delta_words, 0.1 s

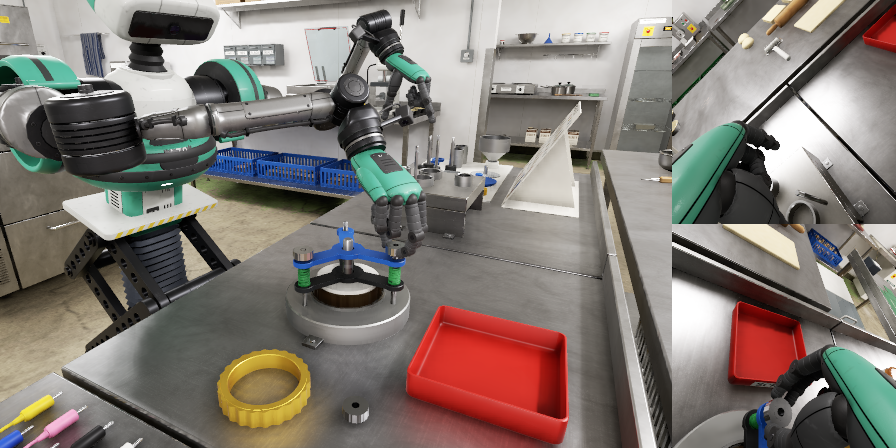R 88 240 561, 0 100 0, 57 0 -82, 23, tips 15 27 124, 24 64 126, 6 65 125, -10 40 65, -21 40 59. L 162 102 970, 0 100 0, -81 0 58, 72, tips 15 12 123, 15 -105 124, 6 -44 75, -10 -41 66, -21 -39 60. Base. Camera 369, 0 35 94, 100 0 0

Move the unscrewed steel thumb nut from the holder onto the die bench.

R right 0 ccw 9 close 16t502514496i499492498m500494498r500500497l500500498 L right 0 close 1t500500500i500500501m500500500r500500500l500500500 B500500500
